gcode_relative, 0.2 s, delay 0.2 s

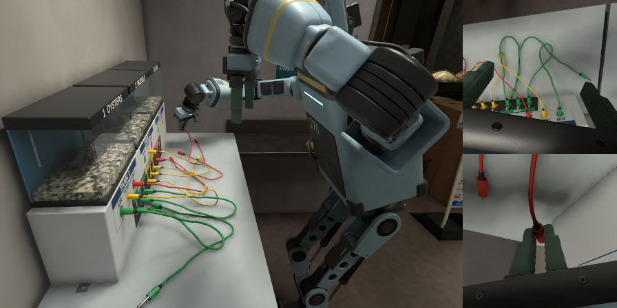R 614 -411 92, 34 -35 -87, 69 72 -2, 12. L 403 257 373, -1 0 -100, 34 94 0, 110. Base. Camera 478 856 545, -8 -90 -42, -100 7 3

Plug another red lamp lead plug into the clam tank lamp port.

T1 G91 G1 X5.1 Y5.8 Z11.6 A-0.1 B0.0 C8.4 S0.5
